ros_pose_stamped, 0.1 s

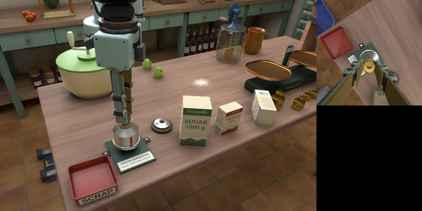R 890 -251 146, -1 -1 -100, -77 64 0, 35. Camera 1420 -434 555, -72 40 -57, 48 88 2
pose: {position: {x: 0.8897, y: -0.2508, z: 0.1461}, orientation: {x: 0.426, y: -0.905, z: 0.002, w: 0.005}}
gripper: {position: 0.0351}

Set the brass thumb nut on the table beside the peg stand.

pose: {position: {x: 0.8899, y: -0.2500, z: 0.1507}, orientation: {x: 0.592, y: -0.806, z: 0.003, w: 0.004}}
gripper: {position: 0.0000}
